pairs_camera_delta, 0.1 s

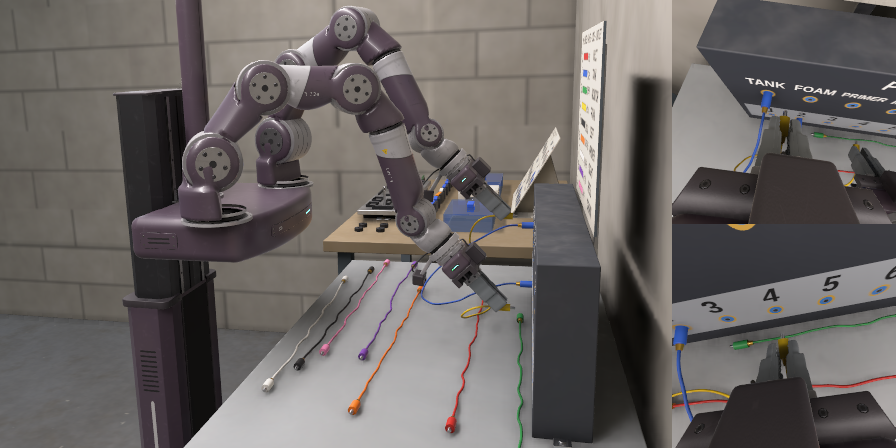R 308 147 1363, 70 72 -4, -26 21 -94, 12. L 347 -28 1492, 72 69 3, -25 30 -92, 12. Base. Camera 510, -3 -98 -21

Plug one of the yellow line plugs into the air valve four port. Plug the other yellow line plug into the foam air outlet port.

R: position x=+14 y=-4 z=-2 grip=-12 | L: position x=+0 y=+0 z=+0 rotation rx=+0.0 ry=+0.0 rz=+0.1 grip=-12 | base forward=+0 left=+0 turn_left=+0.0
